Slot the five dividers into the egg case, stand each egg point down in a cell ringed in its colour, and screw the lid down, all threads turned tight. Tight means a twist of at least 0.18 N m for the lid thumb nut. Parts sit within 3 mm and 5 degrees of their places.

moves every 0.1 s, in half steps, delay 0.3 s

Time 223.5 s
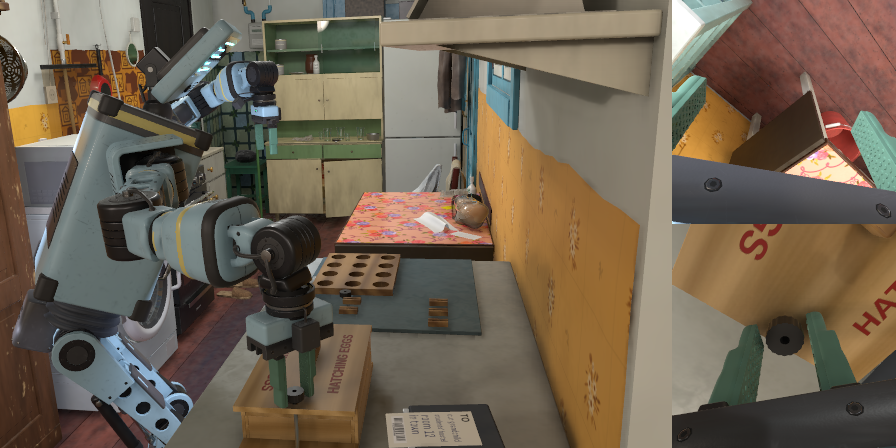C515 R485612446500600500570500572034e422559490 L449562706500600500458500591110e393527755

R502500500502392500500
R500500500502394500500
R500500500500394500500
R500500500500392500500
R500500500500392502500e504502500
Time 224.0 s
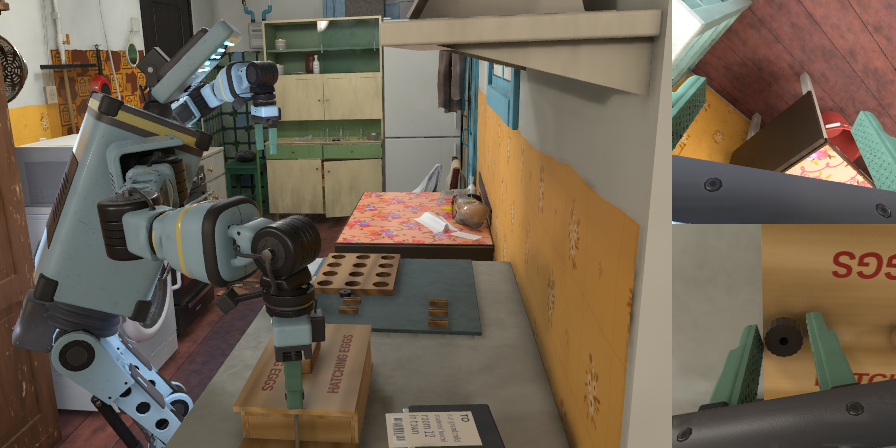C515 R485612446500600500477500597034e422559490 L449562706500600500458500591110e393527755

R500500500500394502500
R500500500500392500500
R500500500500392500500
R500500500500394500500
R500500500502398500500e502506500
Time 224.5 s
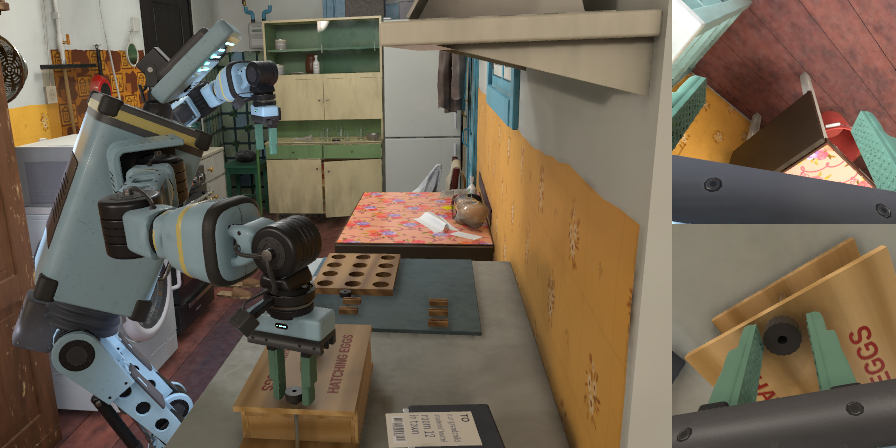C515 R485612446500600500405500533034e422558490 L449562706501600500458500591110e393527755

R500500500500414502500
R500500500500442500484
R500500500500490500500
R500500500500536500500
R500500500500574500500
